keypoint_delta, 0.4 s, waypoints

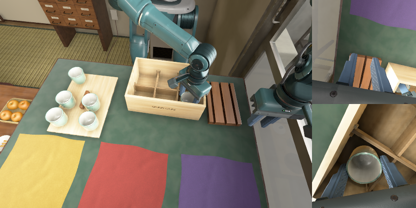R 135 537 354, -1 100 0, -59 0 81, 58. L 294 419 200, 0 100 0, -99 0 13, 26. Base. Camera 1342, 2 85 52, 100 -2 0

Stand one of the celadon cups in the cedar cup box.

R499503499495499510508499493 L500500500 B500499500
